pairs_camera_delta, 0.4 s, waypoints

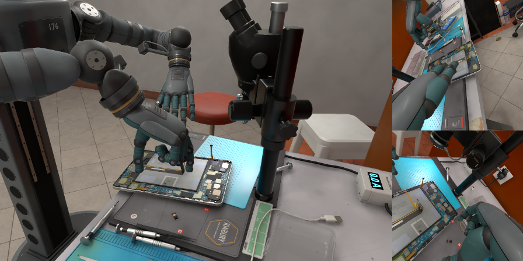R -58 66 523, -5 89 46, 99 0 10, 53, tips 15 0 125, 15 93 126, 6 44 74, -10 40 66, -21 39 60. L -64 -37 784, -2 88 48, 0 -48 88, 29, tips 56 -104 75, 27 -143 96, 4 -153 102, -18 -144 98, -40 -123 85. Camera 415, 2 -88 -48

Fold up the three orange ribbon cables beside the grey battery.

done
